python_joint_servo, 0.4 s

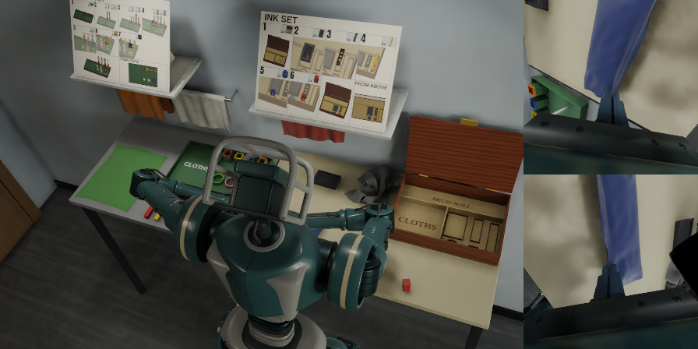R joints 61 0 -100 110 33 -102 20, 321 75 45, 47 0 -88, 88 -1 47, 2. L joints 65 66 -106 139 24 -71 -1, 343 223 41, 47 -1 -88, -88 0 -47, 2. Torso joints 429. Base. Camera -568 -419 1512, 56 36 -75, 39 -91 -15
right.servo_j([1.067, -0.003, -1.742, 1.916, 0.582, -1.775, 0.342])
right.gripper.move(0.002)
left.servo_j([1.142, 1.143, -1.851, 2.425, 0.413, -1.240, -0.010])
left.gripper.move(0.002)
torso.move(0.429)
base.move(0.000, 0.000, 0.000)

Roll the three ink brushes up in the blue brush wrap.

right.servo_j([1.033, -0.008, -1.800, 1.890, 0.514, -1.748, 0.370])
right.gripper.move(0.000)
left.servo_j([1.080, 1.124, -1.876, 2.399, 0.300, -1.230, 0.037])
